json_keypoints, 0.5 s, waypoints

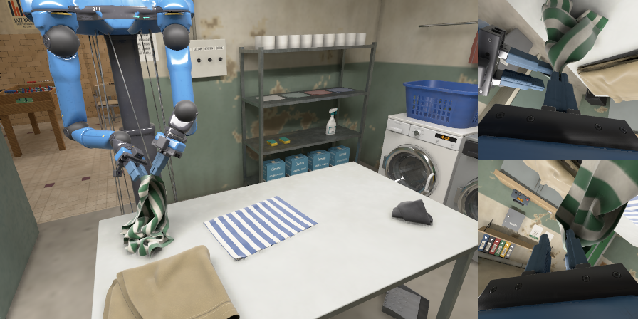R 498 -37 1073, 93 19 -33, -36 69 -63, 28. L 507 13 1090, 14 -58 -80, 78 57 -28, 2. Base. Camera 1386 -47 1476, -85 35 -39, 39 92 -3
{"right": {"points": [386.6, -60.3, 1112.2, 506.4, -53.7, 1088.2, 489.0, -20.8, 1058.0]}, "left": {"points": [489.8, 82.2, 1186.2, 515.2, 18.8, 1087.0, 498.2, 6.4, 1093.0]}, "base": [0.0, 0.0, 0.000]}

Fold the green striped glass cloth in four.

{"right": {"points": [384.0, -57.8, 1109.8, 498.7, -41.7, 1076.6, 491.3, -27.9, 1064.0]}, "left": {"points": [489.0, 82.3, 1185.6, 514.5, 18.1, 1086.9, 498.9, 6.7, 1092.3]}, "base": [0.0, -0.1, 0.000]}
